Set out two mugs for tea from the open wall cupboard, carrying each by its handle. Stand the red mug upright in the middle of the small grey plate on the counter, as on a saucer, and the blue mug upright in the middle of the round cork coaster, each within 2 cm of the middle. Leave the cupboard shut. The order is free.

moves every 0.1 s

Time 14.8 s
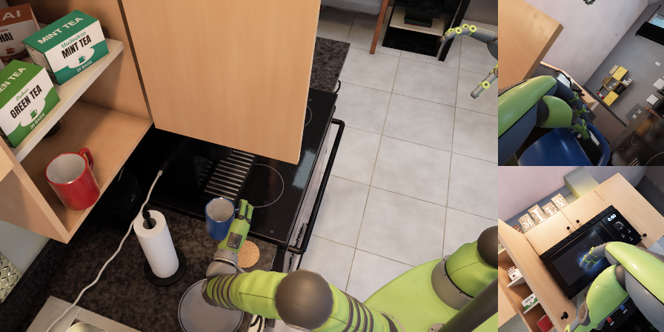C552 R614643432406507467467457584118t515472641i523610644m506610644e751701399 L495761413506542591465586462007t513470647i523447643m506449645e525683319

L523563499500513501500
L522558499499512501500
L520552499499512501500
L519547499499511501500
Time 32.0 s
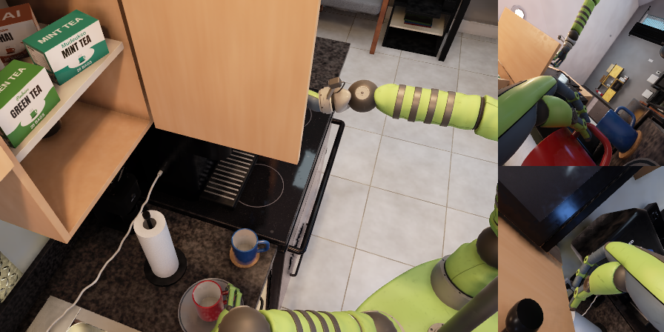C552 R508687434420534451448500585020t515524647i523559644m506559644e657671406 L485798367500540592463585463006t514470646i523448643m505450644e499707311

R502499500 L501498500500500501500
hold
hold
L503503499
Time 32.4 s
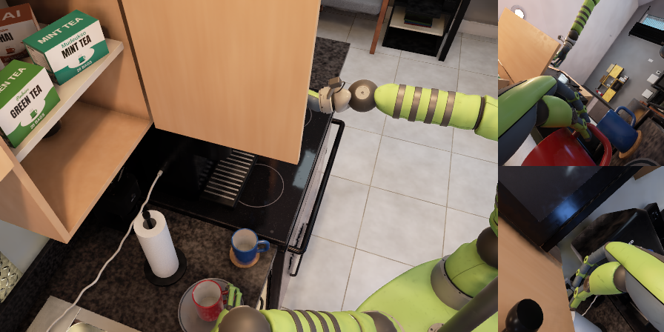C552 R508687435420534451448500585020t515524647i523559644m506559644e657671406 L485798367500540592463585463006t514470646i523448643m505450644e499707311

L504509499501500501500
L505514499
L504514499501500501500
L504512499
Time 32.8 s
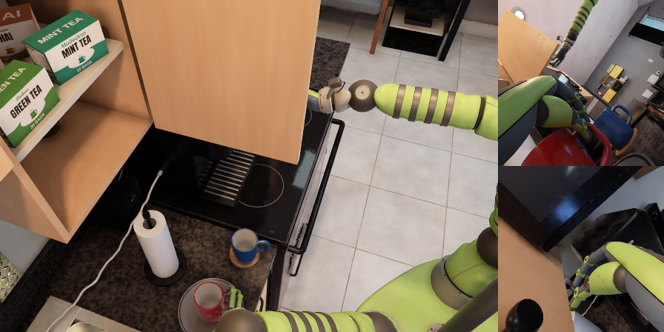C552 R508687435420534451448500585020t515524647i523559644m506559644e657671406 L486802367500539592463585463006t514470646i523448643m505450644e496711311

L503508499
L502506499
L501504499
hold
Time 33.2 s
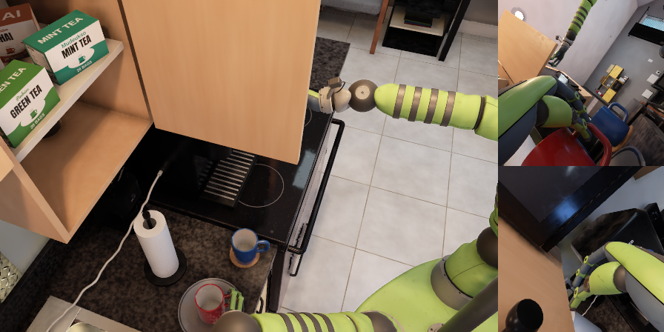C552 R508687435420534451448500585020t515524647i523559644m506559644e657671406 L486805367500539592462585464006t514470646i523448643m505450644e494713311

L502500500t499481498i498511495m500508495
L502499500t500494500i499504499m500503499
Lt500501500i500499500m500499500
Lt500501500i500499500
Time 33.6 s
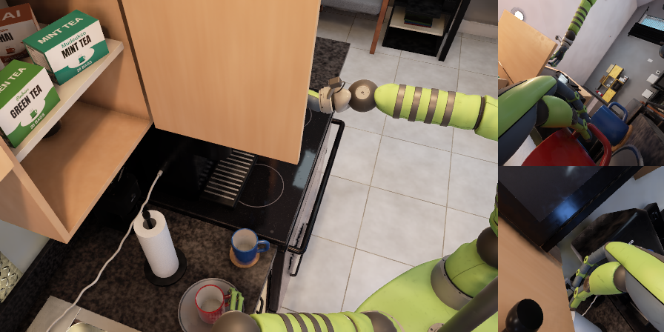C552 R508687435420534451448500585020t515524647i523559644m506559644e657671406 L486805367500539592462585464009t515472646i523447644m505450645e494714311

L501499500500500500500t499501500i500498499m500498499
Lt499502500i500498499m500498499
Lt499505500i500495500m500493500
Lt500512500i500490501m500490499
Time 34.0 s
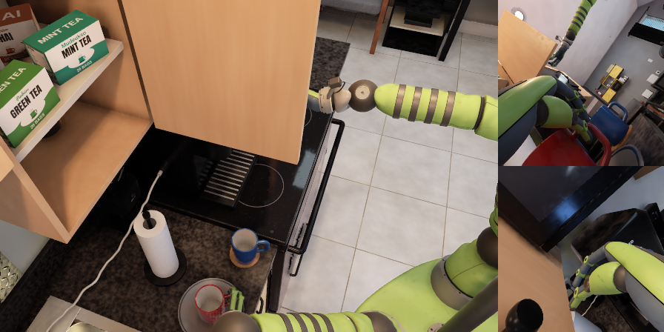C552 R508687435420534451448500585020t515524647i523559644m506559644e657671406 L486805367500539592462585464013t515474646i524445643m505447644e494714311

L502499499t500510500i500492501m501489500
Lt501504500
Lm501497500
hold
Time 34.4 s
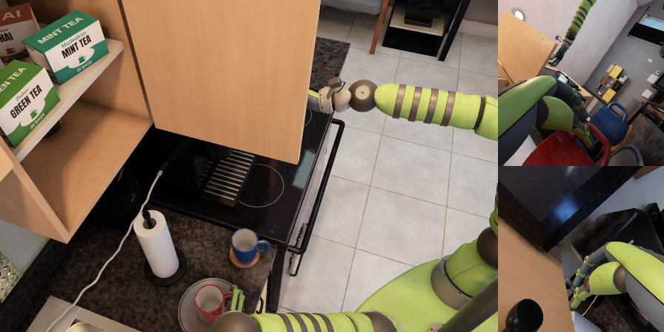C552 R508687435420534451448500585020t515524647i523559644m506559644e657671406 L486805367500539592462585464032t515483647i524436644m506435643e494714311

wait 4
L502499499
hold
hold
R496500493t500505500i500495500m500495500 L502498492e502500491
R490501484 L503495484e505498483
R482502468500501500500i500495500m500495500 L503488475500499500500e511491480
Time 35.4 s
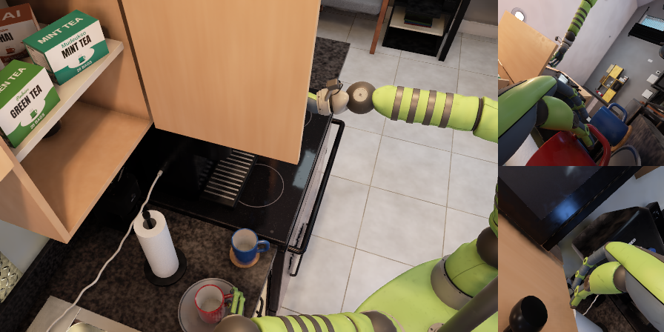C552 R506688432420534451448500585012t515528647i523554644m506554644e655672405 L487805364500539592462585464032t515483647i524436644m506435643e495713308

R476502454500502500500t500504499i500495500m500495500 L503478471499498500500
R473501442500504500500t500504499i500495500m500495500 L504462471498496499500
R470500435500505500500t500504499i500495500m500495500 L504447473498494499500t500497500i499503500m500502500
R466499435500506501500t500505499i500495500m500495500 L501436478498491498500t500495500i499505500m500504500
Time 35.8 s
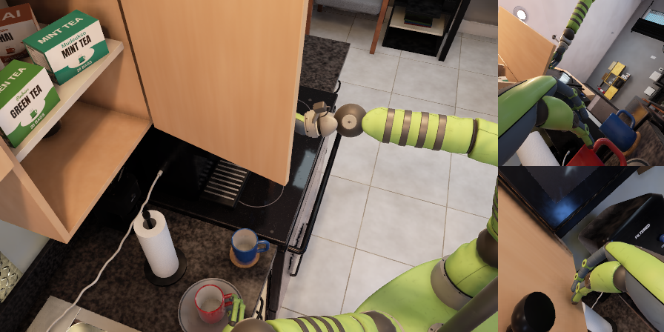C552 R498689417418535454451500587000t515534646i523549644m506549644e648672392 L487795356496541591465585461031t515482647i523436644m506436643e503704304

R462498438500507501500t500501500i499499500m500499500 L499431484498489497500t500495500i500505500m500504500
R457498443500507501500t501508500i498495498m500497499 L496428491499488496500t500495500i500505500m500504500
R452498447500507500500t500504500i499496499m500498499 L493428494499487496500t500495500i500505500m500504500
R447498452500507501500t501508499i499494498m500497499 L492428496500486496500t500495500i500505500m500504501
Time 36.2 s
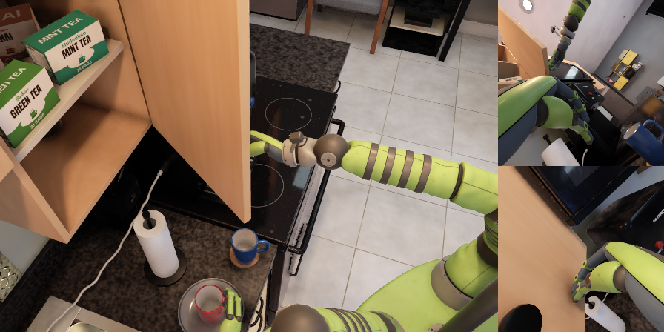C552 R482688396415535461459500591000t515537646i523547644m506547644e634680369 L484769351485544589475585454017t515475647i523444644m506442643e523686305

R444499458500506501500t501503500i500497499m500499500 L492428497500486496500t500495500i500505500m500505501
R446499465500506501500t501513498i498492496m500496498 L492428498500486496500t500496500i500505500m500505500
R451499472500505500500t502523496i497487493m499493496 L491428498500486496500t500496500i500506500m500506500
R460500481500505500500t503528494i496484491m499491495 L491428499500485496500t500496500i500506500m500506500
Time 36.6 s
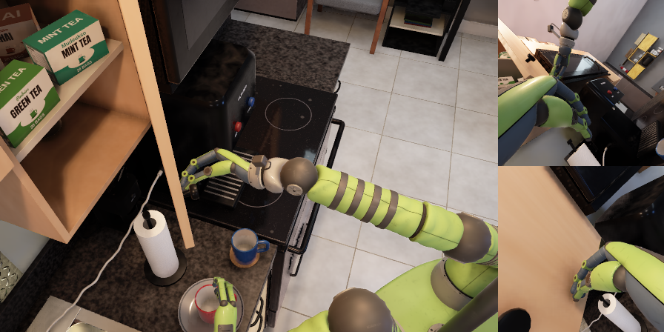C552 R464688384412535467465500594000t514540645i524545643m506546643e614697358 L480746350473545585487586450005t515470647i523451644m506449644e547675308

R471501488t502521497i496487494m500492497 L491427499500485496500i500505500m500506500e568482511
R490500497t501504500i498496499m501496499 L492427499500485496500t500497499m500506499e565486513
R510499505t501496501i499501501m501498500e506497492 L491428499500486496500
R532498515t502506499i498495498m500495498e530477482 L490428503500486496500t500497499
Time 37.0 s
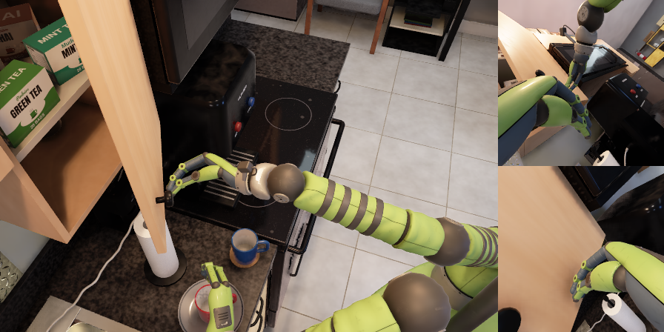C552 R460688383412535468466500594000t514538646i524545644m507546644e606704359 L476722349462548579500586448000t515467646i523454644m506455644e569669312

R545500521t502509498m499496498e544466483 L489433506501487497500t500499500i500501499
R539501518t501504499i499497499m499498499e539467493 L492451506501490498500t500496500i499504499m500501500
Rt501499500i501500500m499499500e526477503
Rt500498500m500499500e511488509 L499492502i499503499
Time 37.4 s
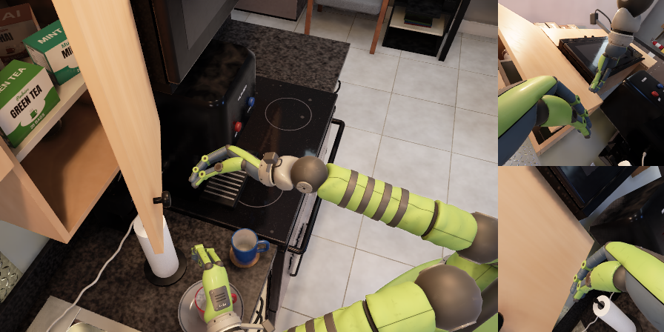C552 R471688388411534468466500594000t515538645i524546644m505546645e619693356 L473707351455548575508586449000t515466646i523455644m506455644e582669315

Re506491512 Lm500502499
Rt500500499e505492513
R503498501e505491513
R516498507t500498500i500501500m500501500e517485510 L498486506500498500500
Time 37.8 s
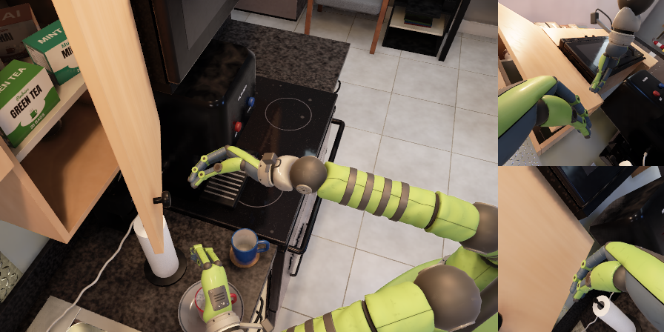C552 R471689388411534469466500594000t515539645i525546645m506546645e621690360 L473707351455548575508586449000t515466646i523455644m507456644e582669315

R535500517t500488500i500508500m500509500e536474510 L490467513500495499500
R553500525t500480501i500516500m500515500e552466511 L478454518501492499500
R562501528t500480501i500517500m500514499e559465513 L467453517501490499500
R556501525500500500500i499511500m500510500e551472513 L455466510501490499500
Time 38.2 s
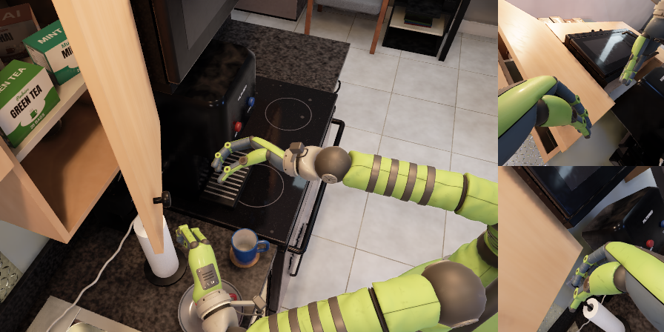C552 R484689395411534469467500594024t515522647i525561644m506560644e635681364 L466696355450549572512586450000t515466646i523455644m507456644e584669317

R542502519i499504500m500505500e539481511 L444481501501491499500
R525501512t500499500m500502500e524489507 L439493496501491500500
R513501506i499499499e512495504 L437498496500491501500
L441499499500491501500
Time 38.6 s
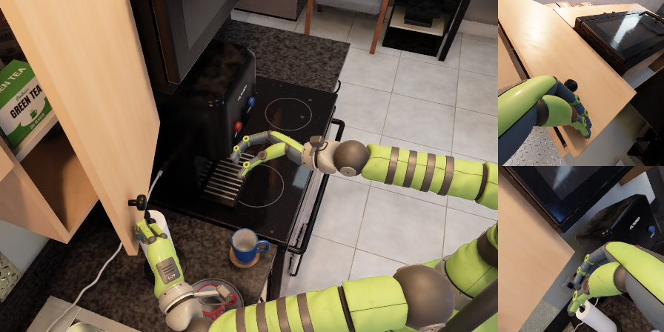C552 R495690400411534469467500594033t515517647i523564644m506565644e645676367 L444691355443549566519586452000t515466646i523455644m507456643e571669315

L447499503500492501500
L453499504501493501500
L459499506500494501500
L465499506500494500500
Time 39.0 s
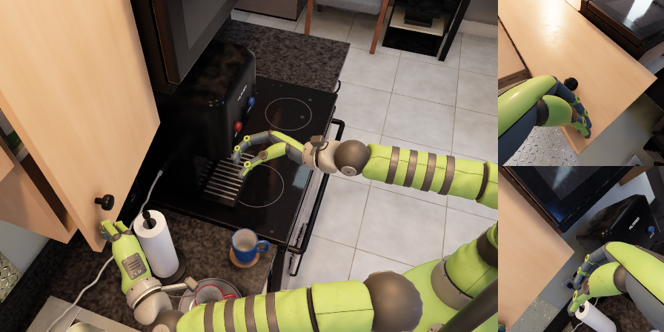C552 R495690401411534469467500594033t515517647i523564644m506565644e646675367 L427691355438549561522586454000t515466646i523455644m507456643e559670313

L473499506500495500500
L479499506500496500500
L482498505500497501500
L484499505500497501500
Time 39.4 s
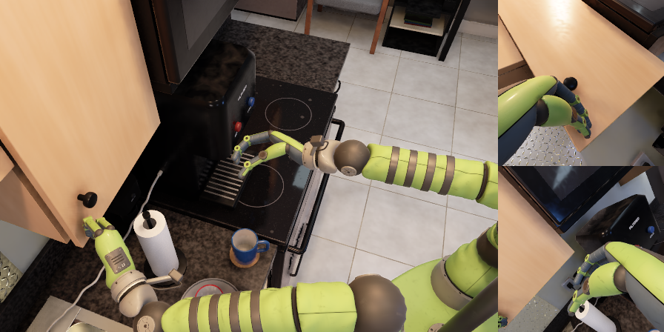C552 R495690401411534469467500594033t515517647i523564644m506565644e646675367 L420691357436549559524586455000t515466646i523455644m507456643e553672312

L485499504
L489499504500498500500
hold
L504498500
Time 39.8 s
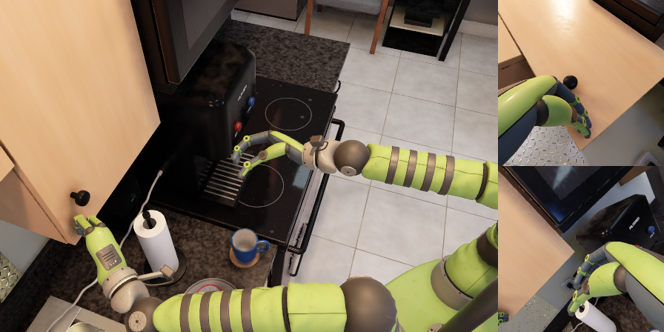C552 R495690401411534469467500594033t515517647i523564644m506565644e646675367 L415692358434549557525586455000t515466646i523455644m507456643e549673312

L513497496
L527495490t500498500i500500499m500499500
L540493485t500504500i501493499m500492500
L544493484t500511500i501488500m500488500
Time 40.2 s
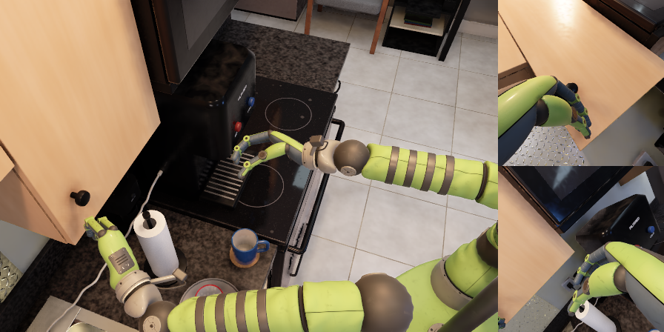C552 R495690401411534469467500594033t515517647i523564644m506565644e646675367 L423690355434549557525586456002t515468646i524451643m507451643e555671312

L538494486t500512500i500486500m500486500
L525497491t500509500
L513498495500500500500
hold
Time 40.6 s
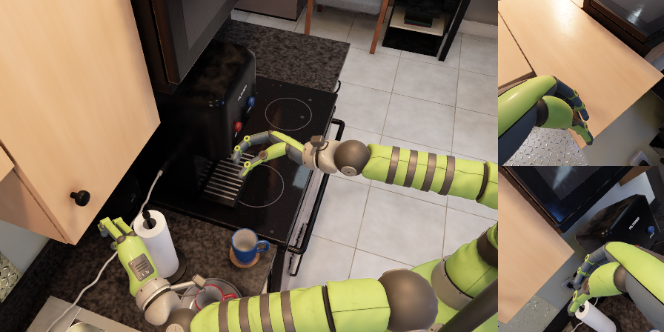C552 R495690401411534469467500594033t515517647i523564644m506565644e646675367 L431689352434548557525586456022t515477647i523439644m507440643e565670313

hold
hold
L502499500
hold
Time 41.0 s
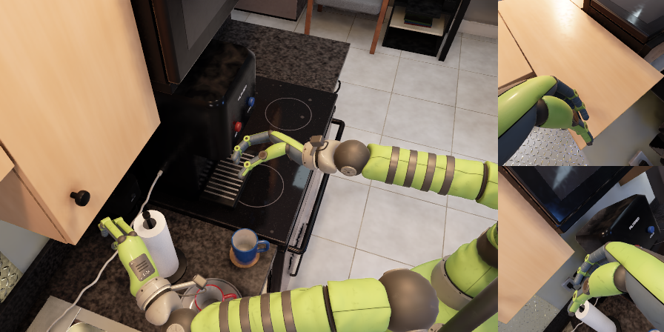C552 R495690401411534469467500594033t515517647i523564644m506565644e646675367 L431689352434548557525586456023t515477647i523439644m507439643e565669313

hold
hold
hold
hold
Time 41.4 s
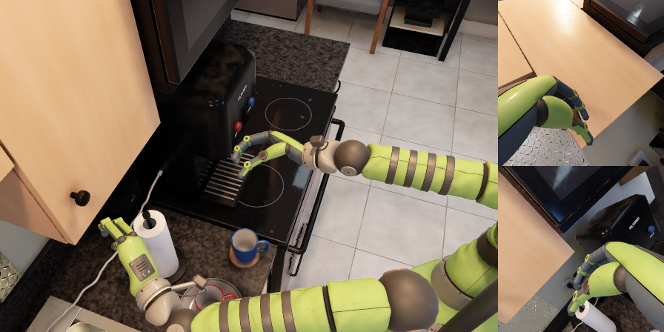C552 R495690401411534469467500594033t515517647i523564644m506565644e646675367 L431689352434548557525586456023t515477647i523439644m507439643e565669313

done
